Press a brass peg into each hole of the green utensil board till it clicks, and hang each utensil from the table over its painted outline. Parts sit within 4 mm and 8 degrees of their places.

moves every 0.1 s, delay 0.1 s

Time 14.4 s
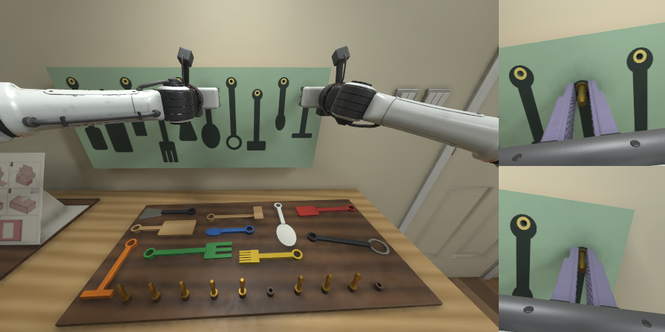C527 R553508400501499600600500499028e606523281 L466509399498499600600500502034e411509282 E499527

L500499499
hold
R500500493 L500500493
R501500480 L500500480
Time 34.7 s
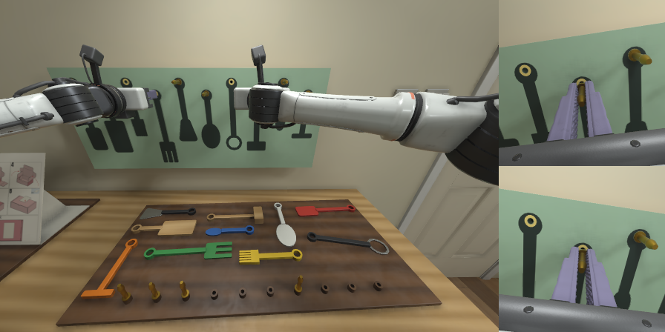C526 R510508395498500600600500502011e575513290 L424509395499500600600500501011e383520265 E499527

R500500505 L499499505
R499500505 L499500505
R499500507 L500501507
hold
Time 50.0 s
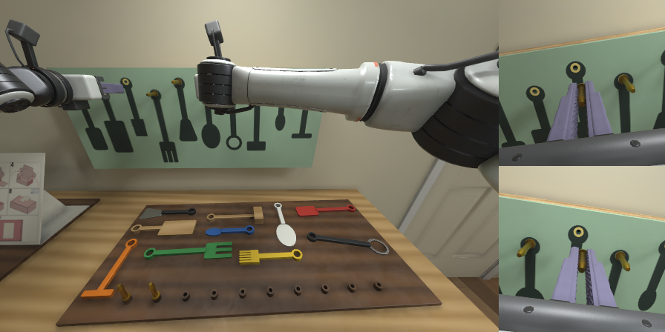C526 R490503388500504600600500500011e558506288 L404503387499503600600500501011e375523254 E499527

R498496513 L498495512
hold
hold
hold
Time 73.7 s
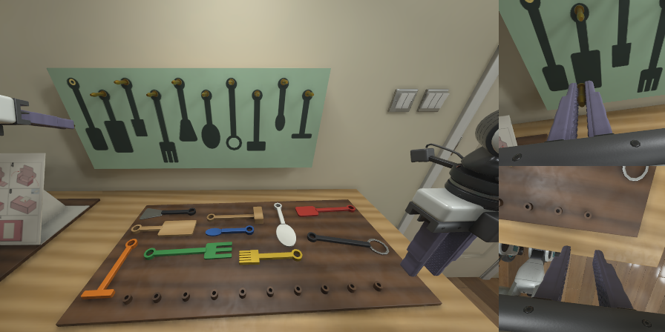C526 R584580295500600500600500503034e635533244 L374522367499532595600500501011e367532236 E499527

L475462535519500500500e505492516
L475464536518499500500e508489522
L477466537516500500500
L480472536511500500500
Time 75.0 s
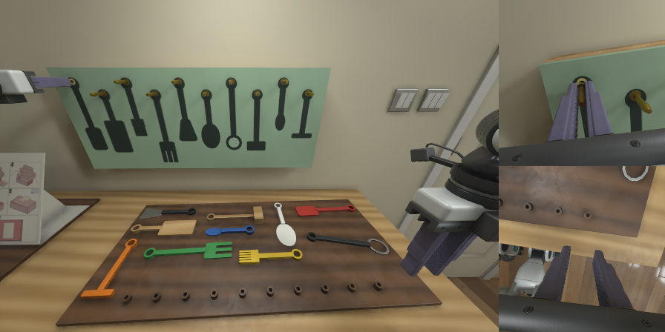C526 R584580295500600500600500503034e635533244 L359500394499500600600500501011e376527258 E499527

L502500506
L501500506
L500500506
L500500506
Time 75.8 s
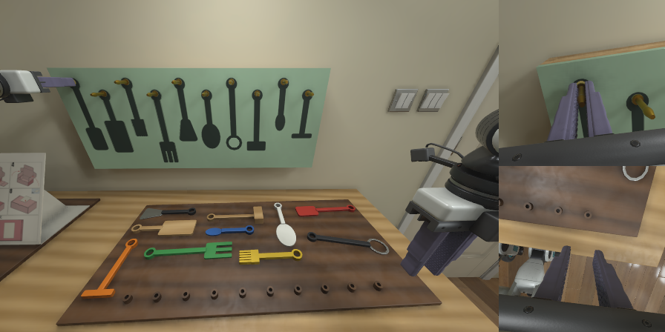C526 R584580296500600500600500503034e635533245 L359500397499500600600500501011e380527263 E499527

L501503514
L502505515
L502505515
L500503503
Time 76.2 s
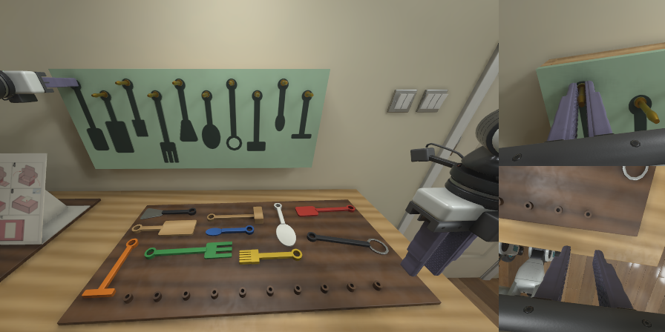C526 R584580296500600501600500503034e635533245 L359499400499500600600500501011e382527267 E499527

hold
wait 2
L500502504
hold
L500502502
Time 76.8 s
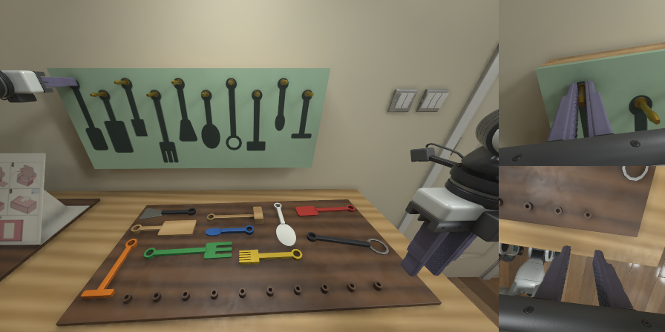C526 R584580296500600500600500503034e635533245 L359499399499500600600500501011e381527266 E499527

L502502500
L502502498
L502502497
R500500500 L501500496
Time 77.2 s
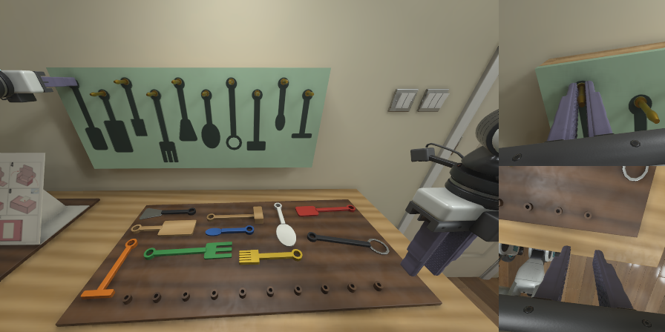C526 R584580295500600500600500503034e635533244 L359500399499500600600500501011e381527264 E499527

hold
hold
L501500496499501499523
hold
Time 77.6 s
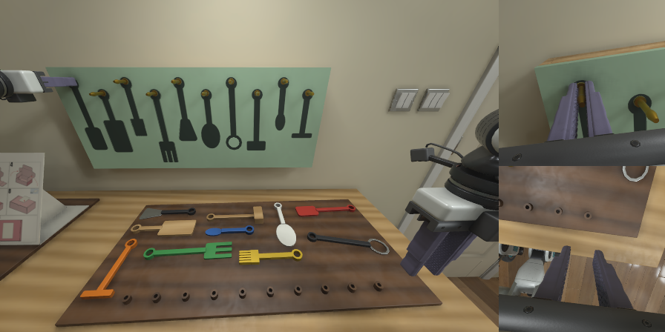C527 R584580295500600500600500503034e635533244 L359500398499500600600500501011e380527264 E499527

hold
hold
hold
L500499499
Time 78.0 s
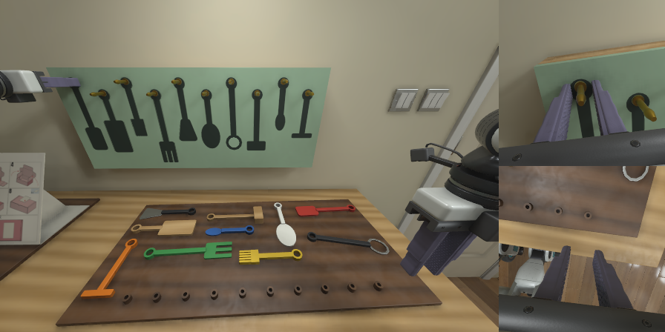C526 R584580296500600500600500503034e635533245 L359500398499501600600499501034e380527264 E499527

L501500501
L501500490
L500500476500500501500
L504508465499500502500
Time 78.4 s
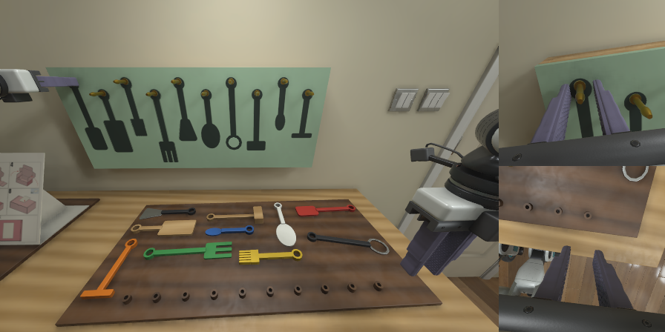C526 R584580296500600500600500503034e635533244 L359500393499501600600500501034e376527258 E499527

L513521460496501504500
L523535467488502511500
L529546477481503518500e493499480
L530551484477504521500
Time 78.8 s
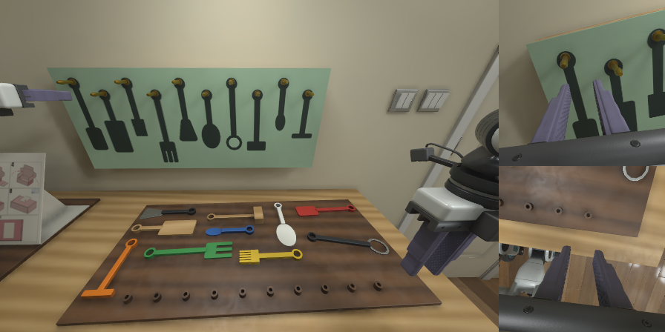C526 R584580296500600500600500503034e635533245 L366511380500513599599512499034e369530244 E499527

L528552486476506522500
L529552487476509522500
R500500500 L529551487476511520500
L529550488476512519500
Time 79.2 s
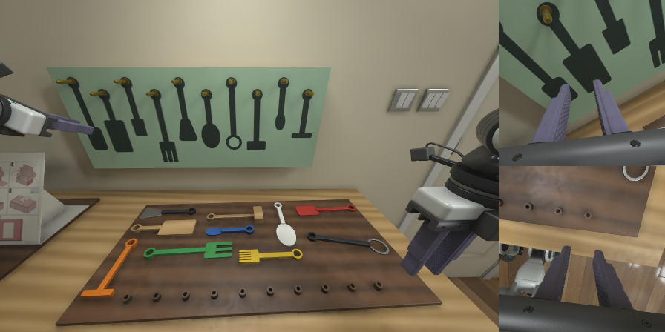C526 R584580296500600500600500503034e635533245 L381536373500550587587543475034e370528244 E499527

L529550488476513518500
L529550487476515517500e512487522
L528549487476517515500e515486525
L528548487476518513500
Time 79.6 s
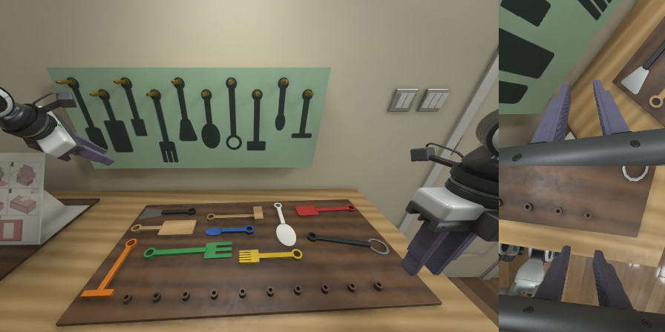C526 R584580295500600500600500503034e635533244 L392556367500575566568549445034e373525251 E499527

L528549487476519512500
L528549487477520511500
L527548487477521509500
L527548487477522506500
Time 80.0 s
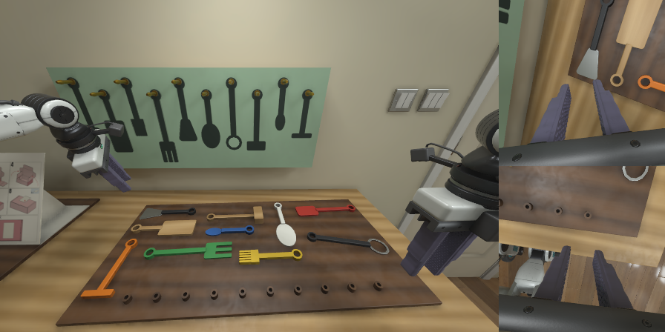C526 R584580295500600500600500503034e635533244 L404578362500593536539533414034e382522264 E499527

L526547487477522504500e533508536
L523546488481519503500
L520543491486514501500
L513533494492508500500
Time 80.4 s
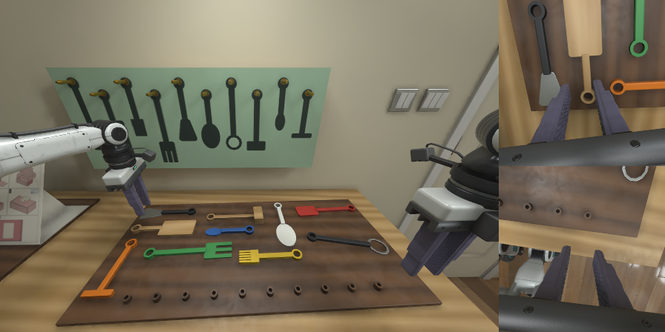C526 R584580295500600500600500503034e635533244 L416601356500600502506502400034e397529281 E499527

L505519498
L501508500
L500502500500500500500
hold
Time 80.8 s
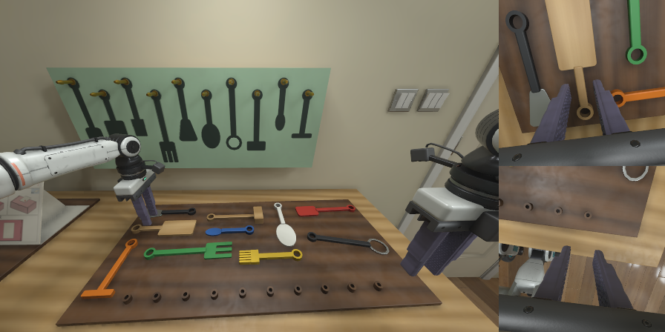C526 R584580295500600500600500503034e635533245 L417606355500600500504500400034e398532283 E499527

hold
L499509502
L498518503501499501500
L498523502
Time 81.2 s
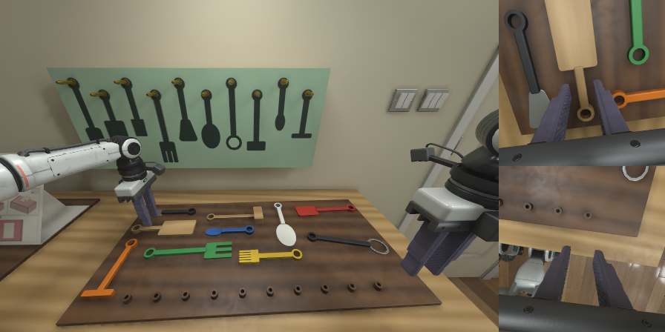C526 R584580295500600500600500503034e635533245 L417609355500600499504499400034e399532283 E499527

L500522501
L500518500e501505501
L500512500500500500466
L500506501
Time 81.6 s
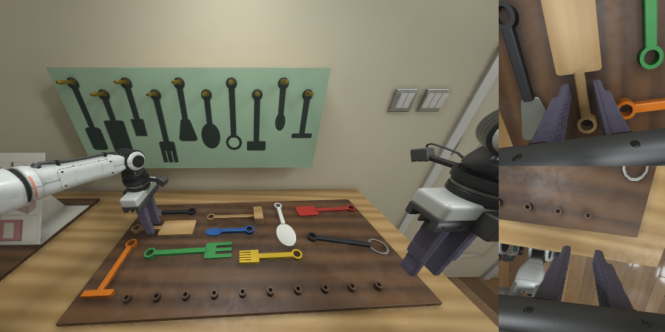C526 R584580295500600500600500503034e635533244 L417617356499600500504500400034e399536284 E499527

L500503500
hold
hold
hold
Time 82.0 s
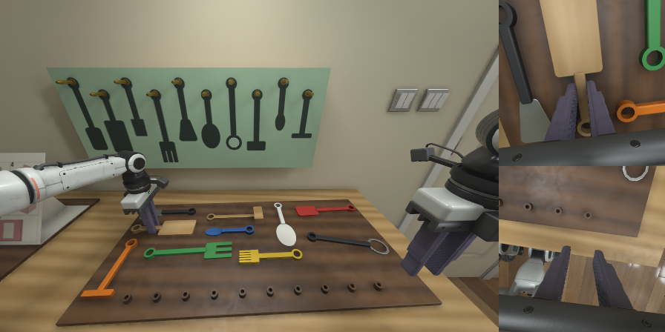C526 R584580295500600500600500503034e635533244 L417619356500600500504500400015e400537284 E499527

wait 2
L500488500
L500476500501501500500
L498466502504503500500
L495460503507507500500
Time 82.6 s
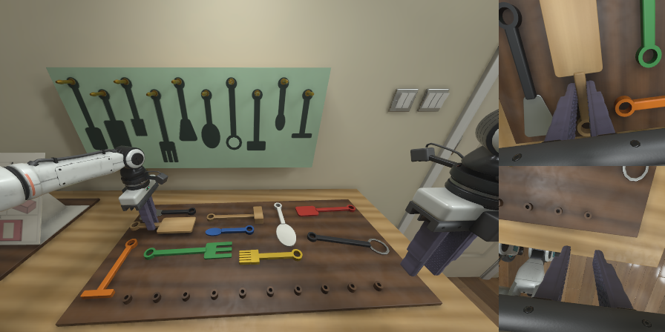C526 R584580295500600500600500503034e635533244 L417613356499600501504501400015e399535283 E499527

L490458505513514501500e476480477
L487459508519520503500e469482468
L485460509522522505500e468489465
L485461509522522507500e470496464
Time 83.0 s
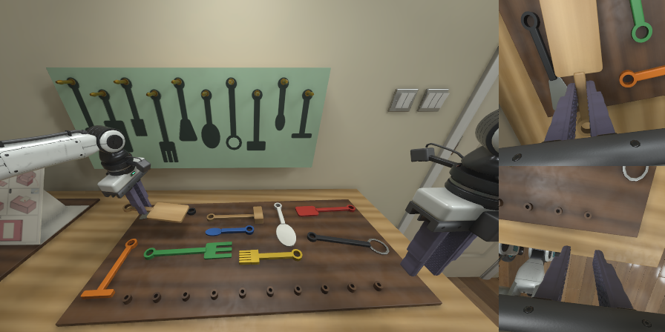C526 R584580295500600500600500503034e635533244 L413596358499598521483520403015e389527274 E499527

L484461509522521509500e474499466
L483460510522520510500e477503467
L483460510522519512500e480505468
L482460510522518514500e483506470
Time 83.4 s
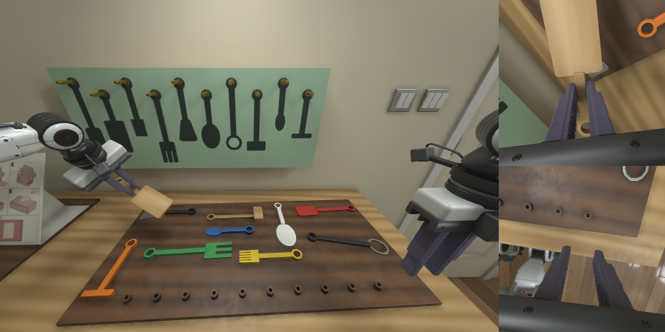C526 R584580295500600500600500503034e635533244 L406578362499585553450545426015e377526258 E499527

L482461510521517516500
L482460510522516517500
L481459510522514518500
L481459510522512519500
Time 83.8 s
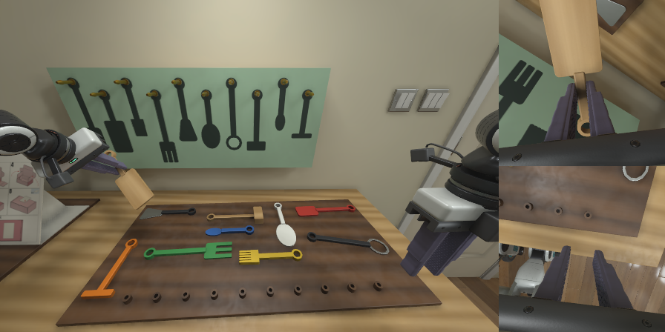C526 R584580295500600500600500503034e635533244 L398560367499562578423549460015e370530246 E499527

L482459510522511520500
L481460511522509521500
L480460513522507521500
L481461515522505521500
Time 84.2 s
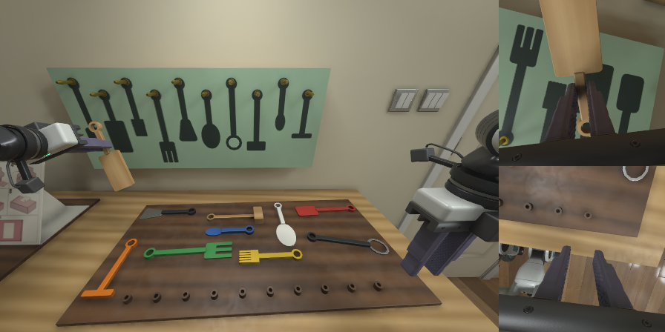C526 R584580295500600500600500503034e635533244 L388540372499528596404527491015e366535237 E499527

L482463518519503520500
L485468521516501516500
L491479519510501509500
L497491514504500504500
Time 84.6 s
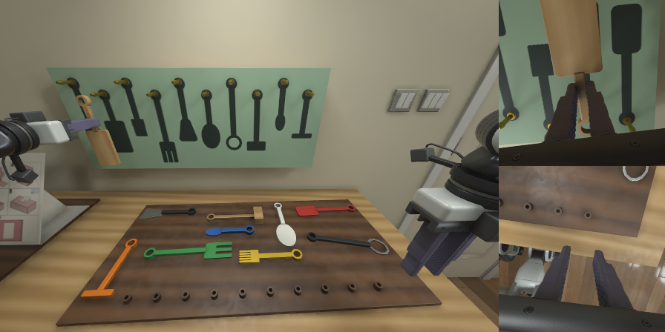C526 R584580295500600500600500503034e635533244 L382526380499503600400503499015e367535240 E499527

L498497507
hold
hold
hold
